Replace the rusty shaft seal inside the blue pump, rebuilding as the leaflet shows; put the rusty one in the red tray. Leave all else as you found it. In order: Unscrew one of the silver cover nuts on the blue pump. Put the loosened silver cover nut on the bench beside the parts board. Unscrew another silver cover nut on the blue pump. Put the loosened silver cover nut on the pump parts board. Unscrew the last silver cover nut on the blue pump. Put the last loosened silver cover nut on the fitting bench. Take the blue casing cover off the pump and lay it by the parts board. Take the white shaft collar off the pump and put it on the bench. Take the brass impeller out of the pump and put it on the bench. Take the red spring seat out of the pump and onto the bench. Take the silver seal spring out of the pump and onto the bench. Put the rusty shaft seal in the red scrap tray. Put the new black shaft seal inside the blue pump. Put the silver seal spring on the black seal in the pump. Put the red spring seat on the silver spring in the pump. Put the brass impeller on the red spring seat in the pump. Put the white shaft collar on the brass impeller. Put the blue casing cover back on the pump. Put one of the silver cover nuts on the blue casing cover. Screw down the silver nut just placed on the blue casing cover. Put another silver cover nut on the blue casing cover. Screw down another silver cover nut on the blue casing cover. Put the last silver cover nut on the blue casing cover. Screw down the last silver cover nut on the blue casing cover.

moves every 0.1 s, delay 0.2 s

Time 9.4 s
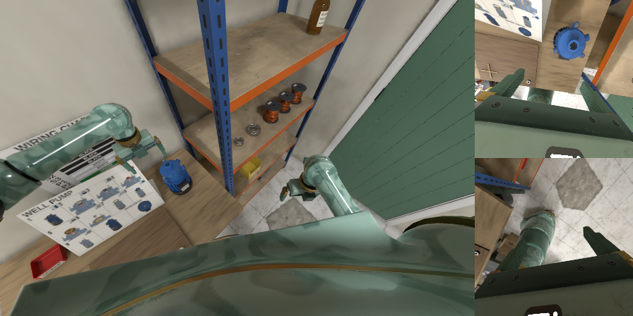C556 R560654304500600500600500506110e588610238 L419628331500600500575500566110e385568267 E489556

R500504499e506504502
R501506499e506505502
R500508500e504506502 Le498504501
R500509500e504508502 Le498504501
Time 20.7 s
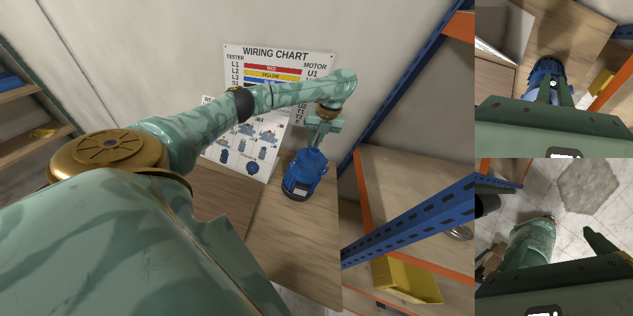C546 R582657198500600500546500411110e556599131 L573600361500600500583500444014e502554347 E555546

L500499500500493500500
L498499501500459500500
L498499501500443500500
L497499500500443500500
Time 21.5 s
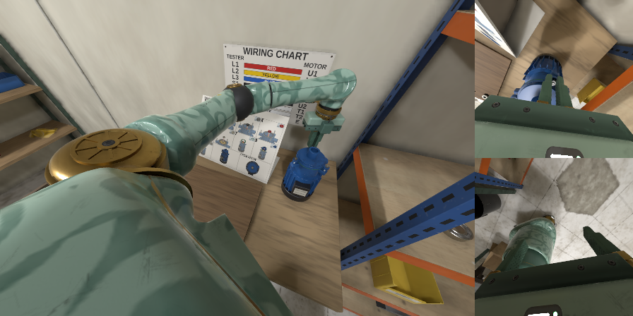C546 R582657198500600500546500411110e556599131 L572601361500600500599500512023e501551348 E555546

L502500499500557500500
L502500498500557500500e504513495
L501500499500547500500
L500500499500529500486
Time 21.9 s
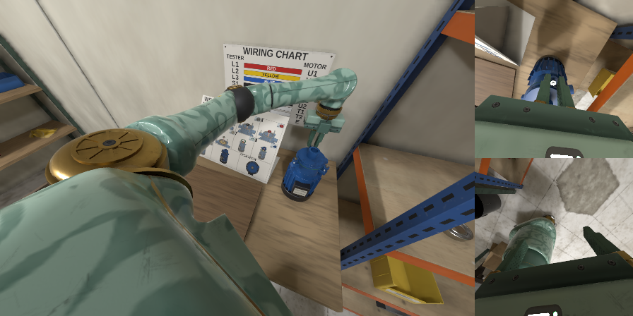C546 R582657198500600500546500411110e556599131 L573600360500600500583500444014e503554347 E555546

L499500500500493500500
L498500501500459500500
L498500501500442500500
L498500501500442500500
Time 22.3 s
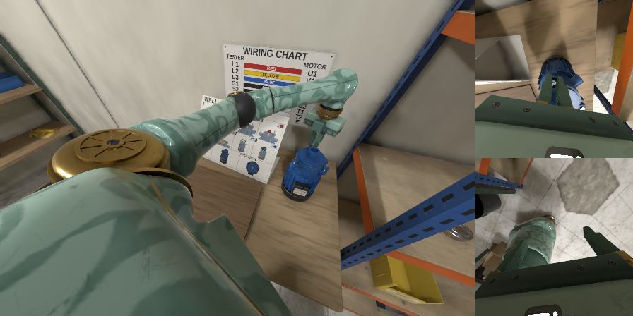C546 R582657198500600500546500411110e556599131 L573601360500600500579500438009e503554347 E555546

L498500500500454501500
L499500500500471501514
L500500500500507500505
L502500500500541499500
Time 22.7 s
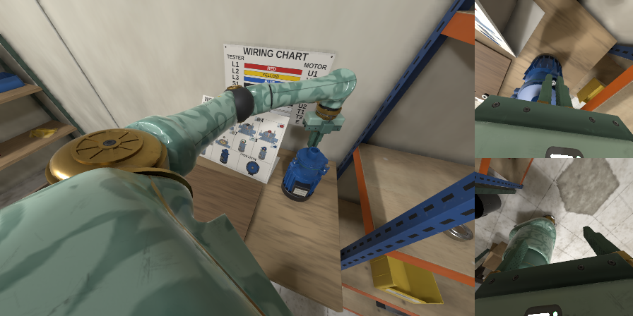C546 R582657198500600500546500411110e556599131 L572601361499600500599501511009e502551348 E555546

L502499499500557499500
L502499499500557500500
L501500498500547500500
L501500499500529500486
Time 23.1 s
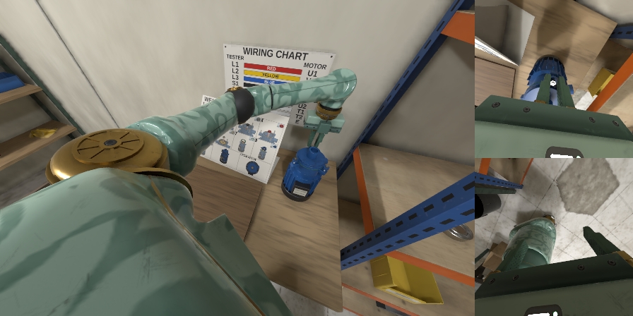C546 R582657198500600500546500411110e556599131 L573600361500600500588500453014e503554347 E555546

L499499500500493500500
L498499501501459500500
L498499501501443500500
L498500501500443500500
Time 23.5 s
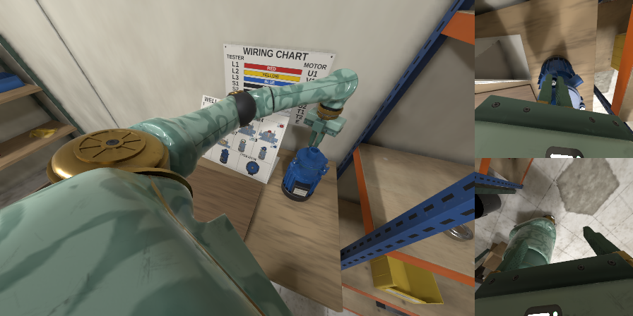C546 R582657198500600500546500411110e556599131 L573601360500600500579500439009e502554347 E555546

L498500500500453500500
L499500500500471500514
L500500500500507500505
L501499500500541500500
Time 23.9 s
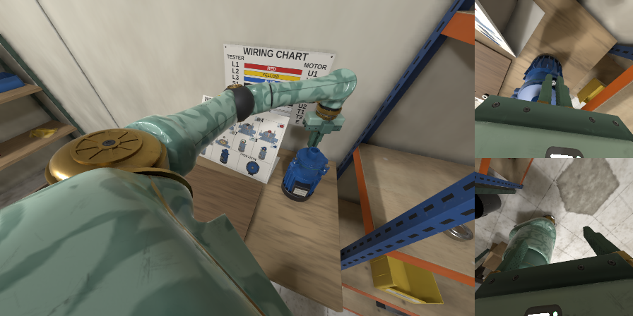C546 R582657198500600500546500411110e556599131 L572601361500600500600500509009e501551348 E555546

L502499499500557500500
L502500499500558500500
L501500499500547500500
L501500499500529500486
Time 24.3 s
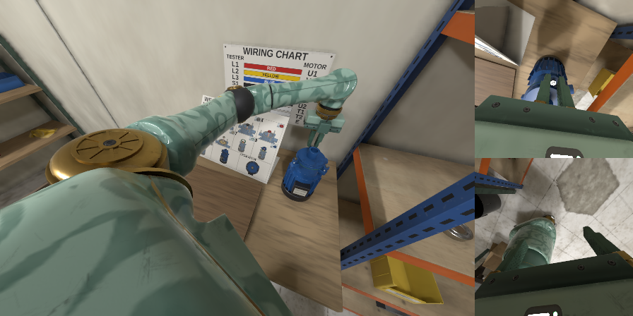C546 R582657198500600500546500411110e556599131 L573600361500600500588500453014e503554347 E555546

L500499500500493500500
L498499501500459500500
L498499501500443500500
L498499500500442500500e497494503
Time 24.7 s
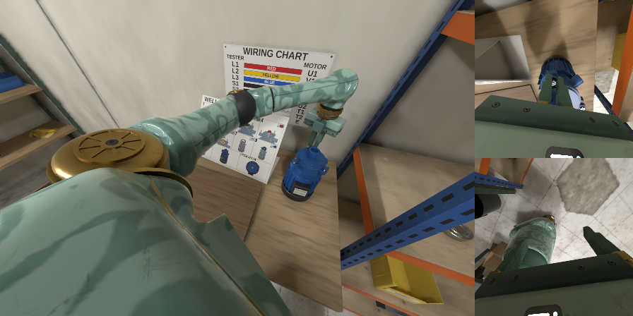C546 R582657198500600500546500411110e556599131 L573601361500600500585500447009e503553347 E555546

L498499500500453500500
L499499500500471500515
L500499500500507500505
L501499500500541500500
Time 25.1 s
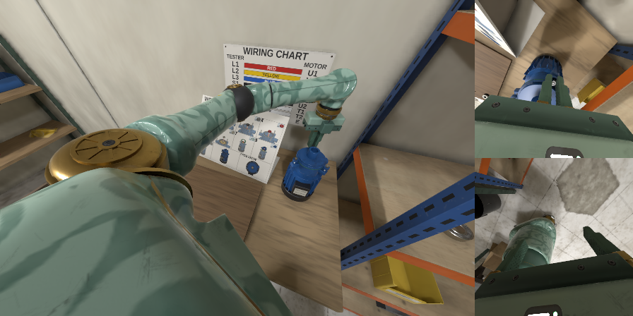C546 R582657198500600500546500411110e556599131 L572600361500600500599500511017e501551348 E555546

L502500499500557500500
L502500499500558500500
L501500499500547499500
L500500499500529500480
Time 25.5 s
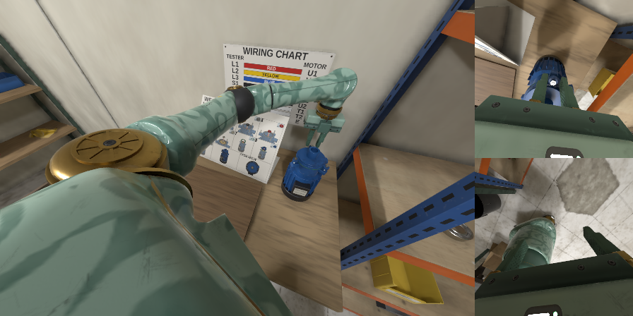C546 R582657198500600500546500411110e556599131 L573600361500600500588500453024e503553347 E555546

L499499500500493500500
L498499501500459500500
L498499501500442500500
L498499500500441500500
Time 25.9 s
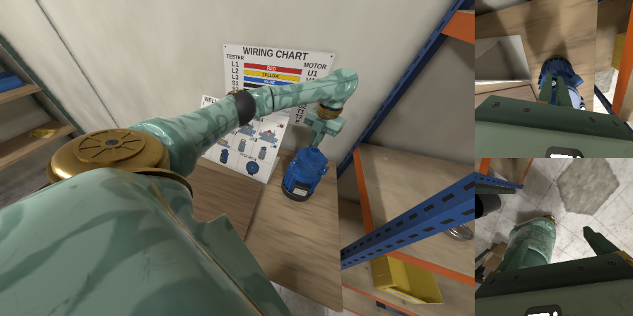C546 R582657198500600500546500411110e556599131 L573600361500600500585500447009e502553347 E555546

L498499500500454500500
L499499500500468500500
L499499500500482500500
hold
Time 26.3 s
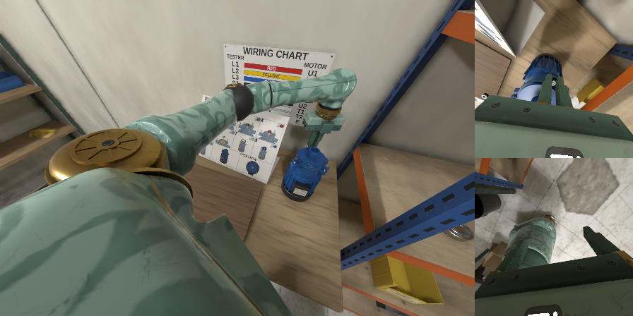C546 R582657198500600500546500411110e556599131 L572600361500600500599500513009e501550348 E555546

hold
hold
L501499500500525500514
L502499500500550500505e504510496
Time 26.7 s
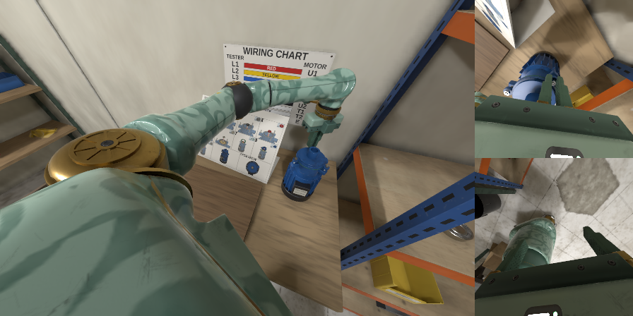C546 R582657198500600500546500411110e556599131 L572600361500600500598500519009e501550348 E555546

L502499499500559500500
L501501498500557500500
L501500499500546500500
L501500499500529500486
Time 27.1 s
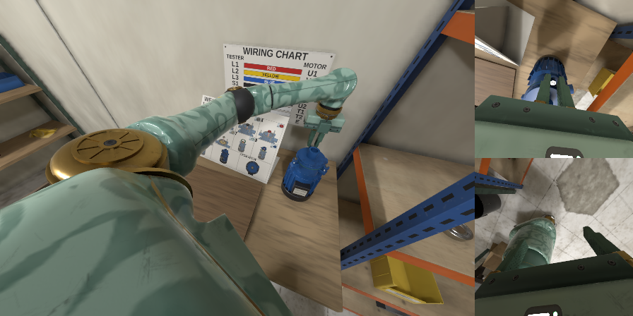C546 R582657198500600500546500411110e556599131 L573600361500600500588500452014e502554347 E555546

L500500500500493500500
L498500500500459500500
L497500501500443500500
L497500500500442500500
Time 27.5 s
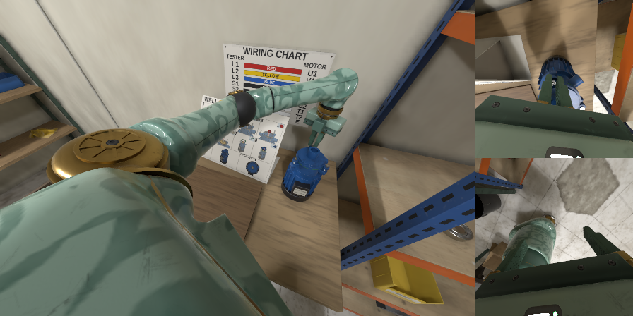C546 R582657198500600500546500411110e556599131 L573600361500600500579500439009e503554347 E555546

L498500500500453500500
L499500499500471500515
L500500499500507500505
L501500499500541500500
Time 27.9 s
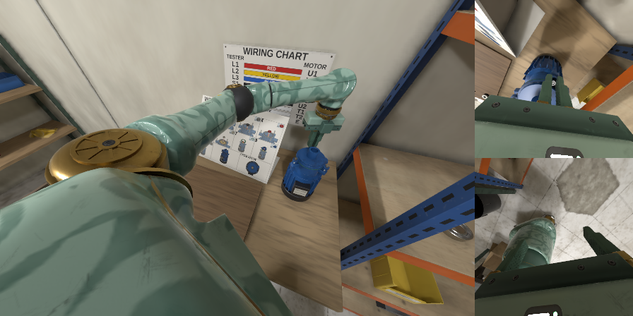C546 R582657198500600500546500411110e556599131 L572600361500600500599500511011e501551348 E555546

L502499500500557500500
L502499499500558500500
L501499499500546500500
L500500499500529500486
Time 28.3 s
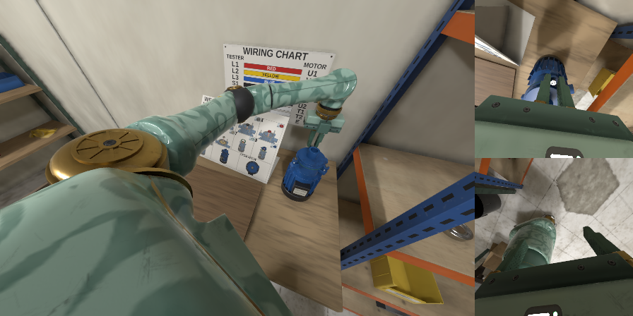C546 R582657198500600500546500411110e556599131 L573600361500600500588500453014e502553347 E555546

L500500500500493500500
L499500501500459500500
L498500501500443500500
L498500501500443500500e496495503
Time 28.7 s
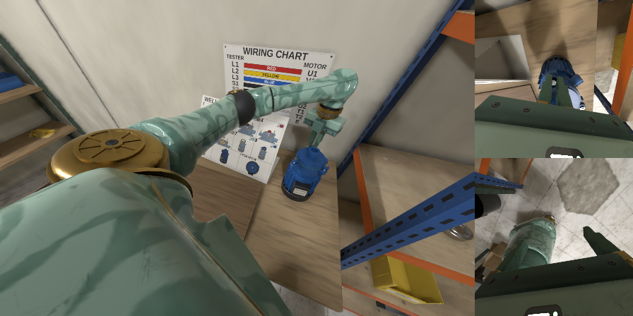C546 R582657198500600500546500411110e556599131 L573600360500600500579500439009e503553347 E555546

L498500500500453500500
L499500500500471500514
L500500500500507500505
L501499500500541500500
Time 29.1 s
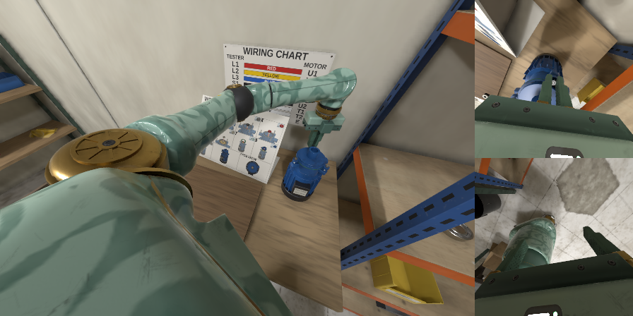C546 R582657198500600500546500411110e556599131 L572600361500600499599500512014e501551348 E555546

L502499499500557500500
L502500499500558500500
L501500499500547499500
L500500499500528500486
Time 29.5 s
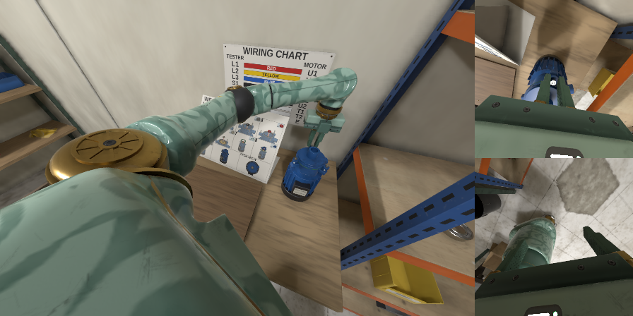C546 R582657198500600500546500411110e556599131 L573600360500600499582500443014e503554347 E555546

L499499500500492500500
L499499501501459500500
L498499501501443500500
L498499501500442500500
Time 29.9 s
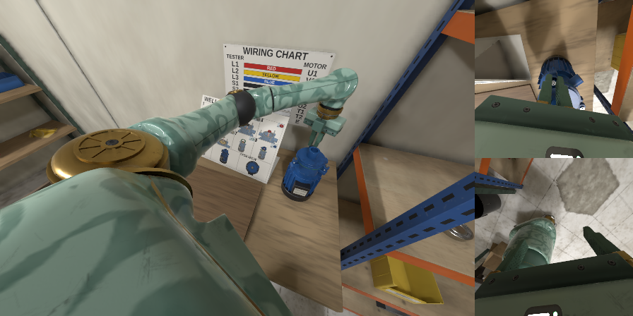C546 R582657198500600500546500411110e556599131 L573600361500600500585500447009e502553347 E555546

L498499500500453500500
L499499500500472500514
L500499500500507500505
L501499500500541500500
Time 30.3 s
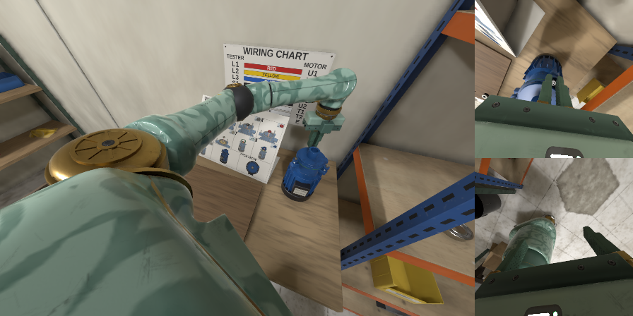C546 R582657198500600500546500411110e556599131 L572600361500600500600500509009e501550348 E555546

L502500499500557500500
L502500499500557500500e505512495
L501500499500547500500
L500500499500529500486
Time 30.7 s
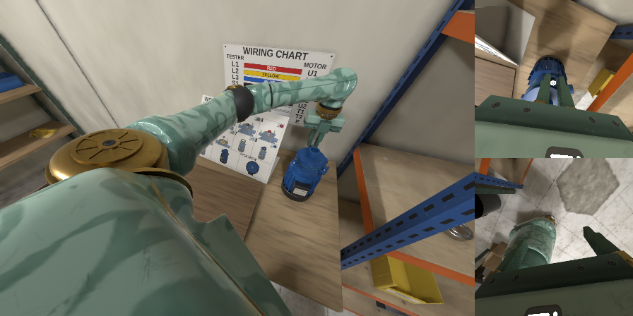C546 R582657198500600500546500411110e556599131 L573600361500600500583500444014e502554347 E555546

L499500500500493500500
L498500501500459500500
L498500501500443500500
L498500500500443501500
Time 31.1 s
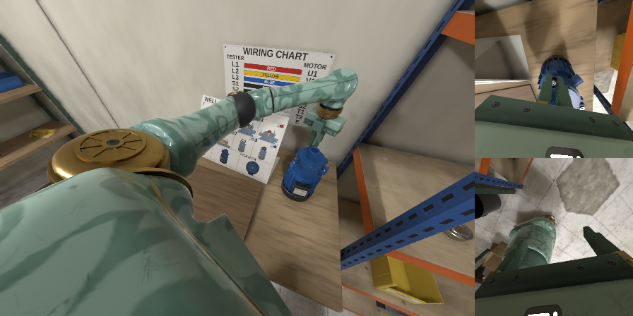C546 R582657198500600500546500411110e556599131 L573600361500600500579500439009e502554347 E555546

L498500500500453501500
L499500500500471500514
L500500500500507500505
L501499500500541500500
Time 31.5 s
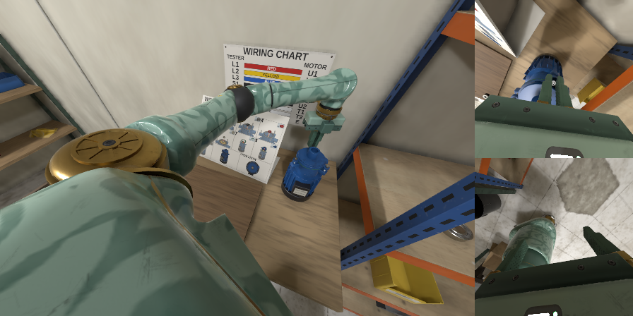C546 R582657198500600500546500411110e556599131 L572600361500600500599500511024e501551348 E555546

L502499499500557499500
L502499499500558499500
L501500499500547500500
L500500499500529500486
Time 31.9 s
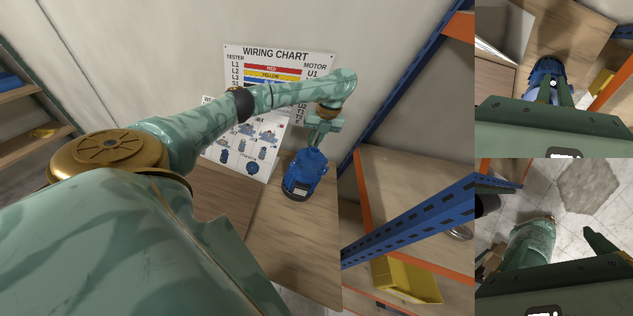C546 R582657198500600500546500411110e556599131 L573600361500600500583499444014e502554347 E555546

L500500499500493500500
L498500500500459500500
L497500500500443500500
L497500500500441501500
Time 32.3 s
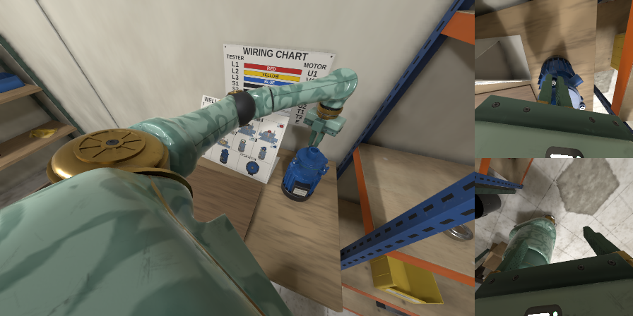C546 R582657198500600500546500411110e556599131 L573600361500600500585500447009e502554347 E555546

L498500500500453501500
L499500499500470500515
L500500499500507500505
L501499500500541500500
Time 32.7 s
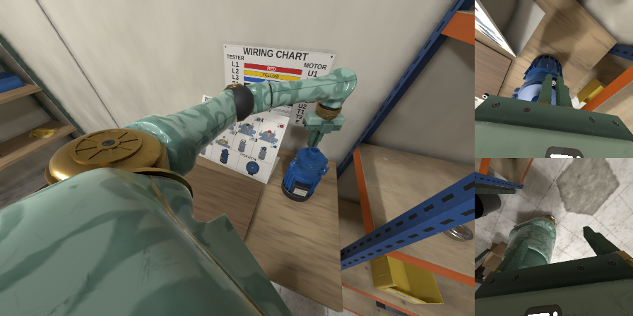C546 R582657198500600500546500411110e556599131 L572600361500600500599500512025e501551348 E555546

L502499500500557500500
L502499499500558500500
L501499499500547500500e503509497
L500500499500529500486
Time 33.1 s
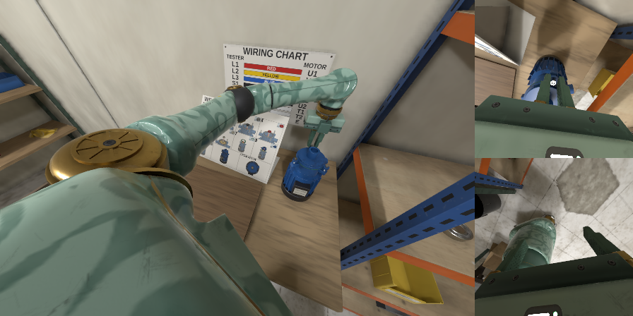C546 R582657198500600500546500411110e556599131 L573600361500600500583500444014e502553347 E555546

L500500500500493500500
L499500501500459500500
L498500501500443500500
L498500500500442500500
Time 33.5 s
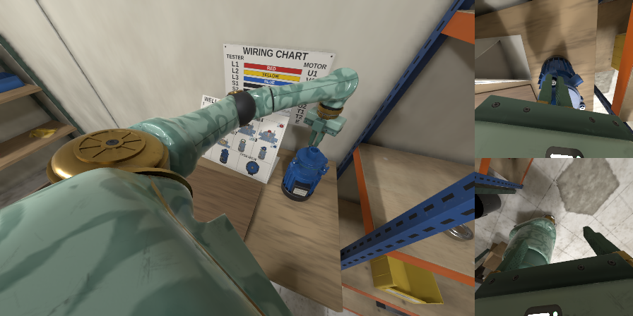C546 R582657198500600500546500411110e556599131 L573600361500600500579500438009e503554347 E555546

L498500500500453500500
L498500500500467500500
L499500500500482500500
hold
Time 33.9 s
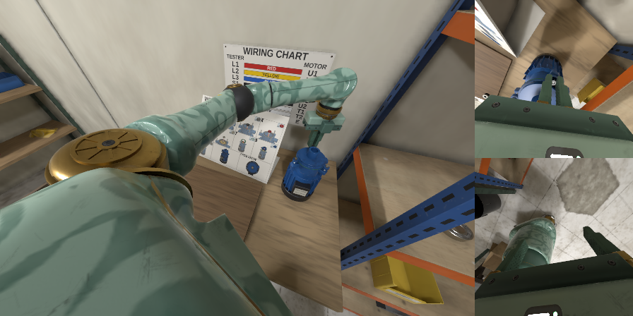C546 R582657198500600500546500411110e556599131 L572600361500600500599500513009e501551348 E555546

hold
hold
L501500500500525500514
L502500500500550500505
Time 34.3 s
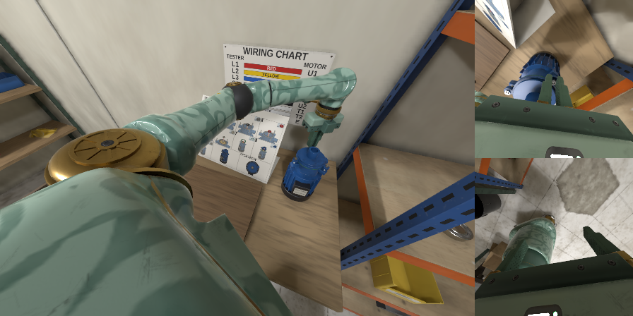C546 R582657198500600500546500411110e556599131 L572600361500600500598500519009e501550348 E555546

L502500499500559500500
L501500498500557499500
L501499499500547499500
L500500500500529500486
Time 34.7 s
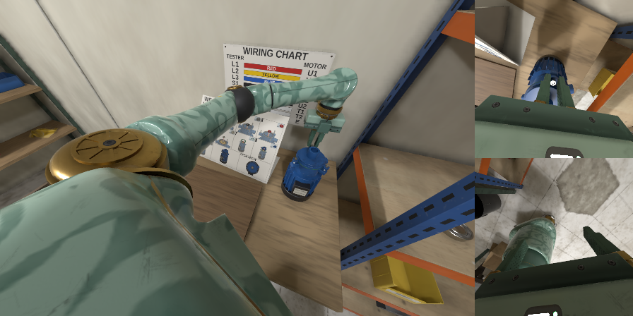C546 R582657198500600500546500411110e556599131 L573600360500600500588500453014e502553347 E555546

L500499500500493500500
L499500501500459501500
L498500501500443500500
L498500500500442500500e497496502
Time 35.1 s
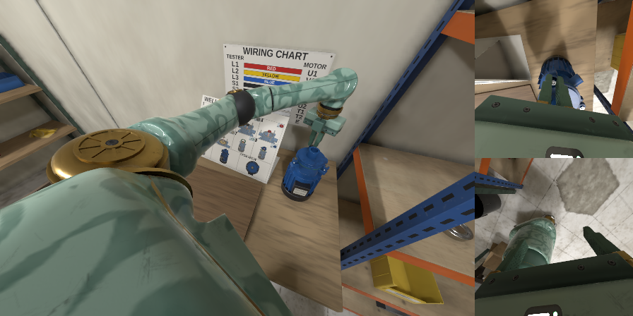C546 R582657198500600500546500411110e556599131 L573600361500600500585500447009e502553347 E555546

L498500500500453500500
L499500500500471500515
L500500500500507500505
L501499500500541500500
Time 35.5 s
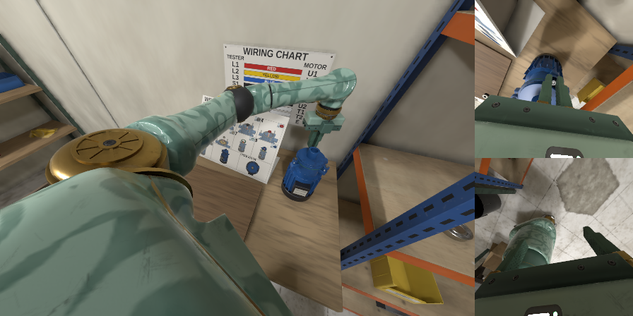C546 R582657198500600500546500411110e556599131 L572600361500600500600500508011e501552348 E555546

L502499499500557500500
L502499499500558500500
L501500499500546500500
L500500499500529500486
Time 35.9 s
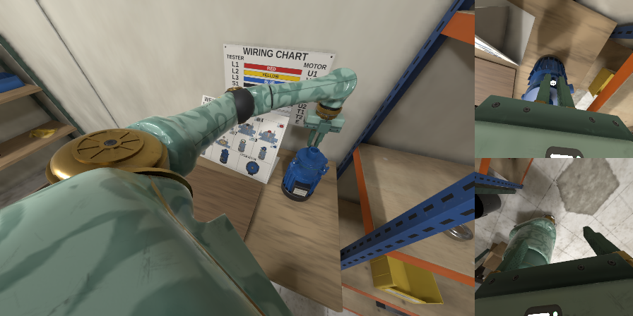C546 R582657198500600500546500411110e556599131 L573600361500600500588500452014e503554347 E555546

L499500500500493500500
L498500500500459500500
L498500501500443500500
L498500500500442500500
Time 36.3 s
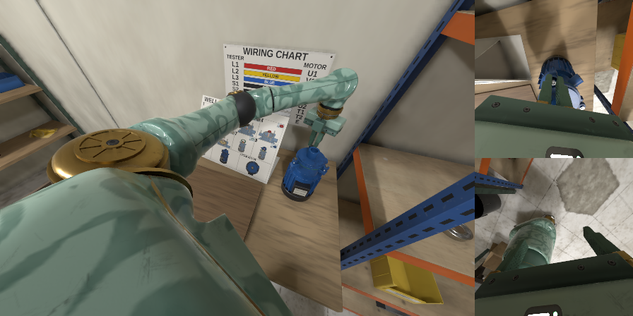C546 R582657198500600500546500411110e556599131 L573600361500600500585500447009e502554347 E555546

L498500500500453500500
L499500500500471500515
L500500499500507500505
L501499499500541500500
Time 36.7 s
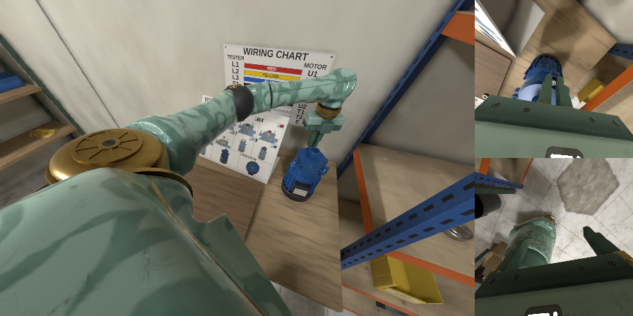C546 R582657198500600500546500411110e556599131 L572600361500600500600500508009e501551348 E555546

L502499499500557500500
L502500499500557500500
L501500499500547500500
L500500500500529500486
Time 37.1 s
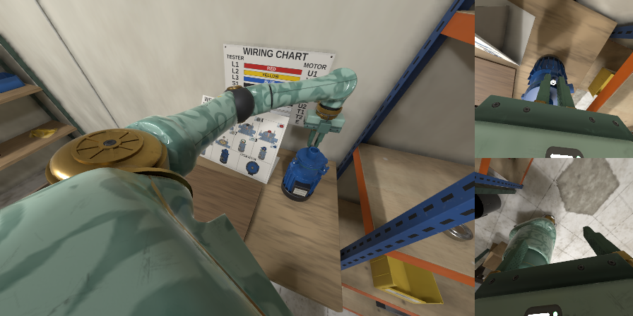C546 R582657198500600500546500411110e556599131 L573600360500600500583500444014e502554347 E555546

L500499500500493500500
L499499501501459500500
L498499501501443500500e497495503
L498499501500442500500
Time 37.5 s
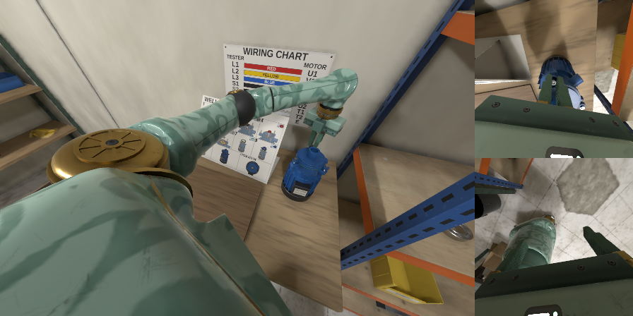C546 R582657198500600500546500411110e556599131 L573600360500600500579500438009e502553347 E555546

L498499500500453500500
L499499500500471500514
L500499500500507500505
L501499500500541500500
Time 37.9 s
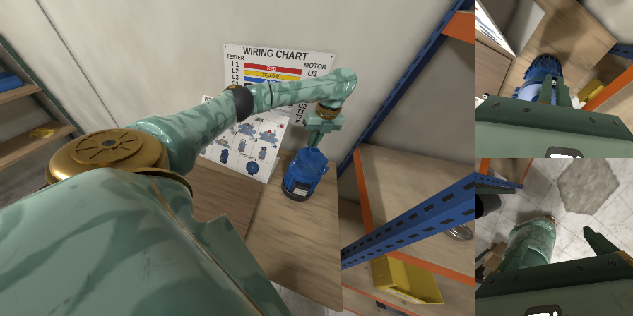C546 R582657198500600500546500411110e556599131 L572600361500600500600500508009e501551348 E555546

L502500499500557500500
L502500499500558500500
L501500499500547500500
L500500499500529500486
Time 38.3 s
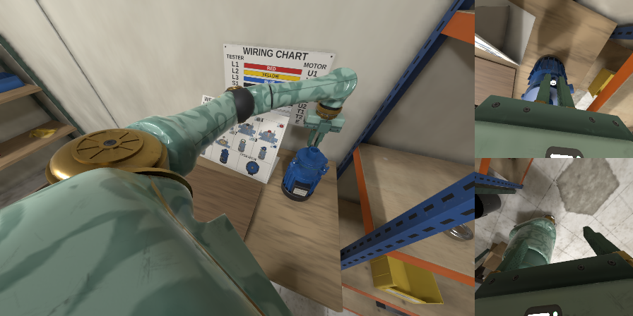C546 R582657198500600500546500411110e556599131 L573600361500600500588500453014e502554347 E555546

L499499500500493500500
L498499501500459500500
L498499501500443500500
L498499500500442500500
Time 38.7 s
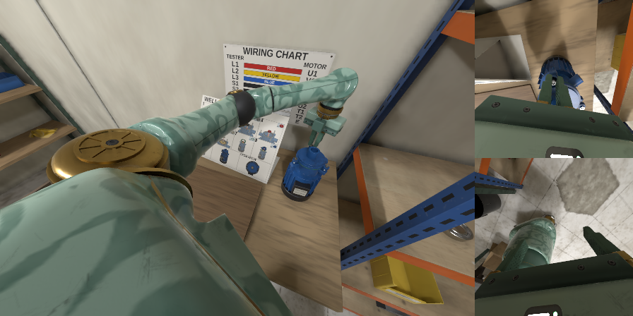C546 R582657198500600500546500411110e556599131 L573600360500600500579500438009e502553347 E555546

L498499500500453500500
L499499500500472500515
L500499500500508500505
L501499500500541500500
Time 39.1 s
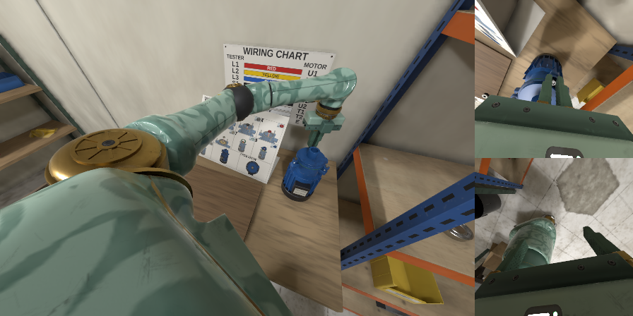C546 R582657198500600500546500411110e556599131 L572600361500600500599500511014e501550348 E555546

L502500499500557500500
L502500498500557500500
L501500499500547500500e503510496
L500500499500530500486
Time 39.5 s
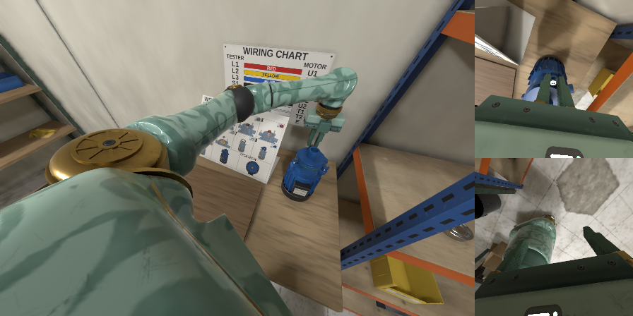C546 R582657198500600500546500411110e556599131 L573600360500600500583500444014e502553347 E555546

L499500500500493500500
L498500501500458500500
L498500501500443500500
L498500500500442500500
